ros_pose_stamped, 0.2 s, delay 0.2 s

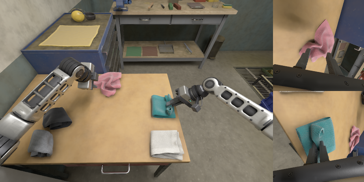R 472 -170 839, 10 65 -76, 5 75 65, 7. L 567 211 913, 56 -4 -83, 82 -7 56, 46. Base. Head 0 49. Camera 118 0 1347, 66 0 -75, 0 -100 0
right_pose: {position: {x: 0.4721, y: -0.1696, z: 0.8388}, orientation: {x: 0.042, y: 0.936, z: 0.348, w: 0.036}}
right_gripper: {position: 0.0074}
left_pose: {position: {x: 0.5668, y: 0.2114, z: 0.9132}, orientation: {x: 0.702, y: 0.649, z: 0.201, w: 0.214}}
left_gripper: {position: 0.0460}
base: {forward: 0.0000, left: 0.0000, turn_left: 0.000}
head: {pan: -0.001, tilt: 0.851}

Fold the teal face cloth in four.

right_pose: {position: {x: 0.4722, y: -0.1712, z: 0.8377}, orientation: {x: 0.043, y: 0.933, z: 0.354, w: 0.035}}
right_gripper: {position: 0.0046}
left_pose: {position: {x: 0.5669, y: 0.2114, z: 0.9132}, orientation: {x: 0.702, y: 0.649, z: 0.201, w: 0.214}}
head: {pan: -0.003, tilt: 0.853}
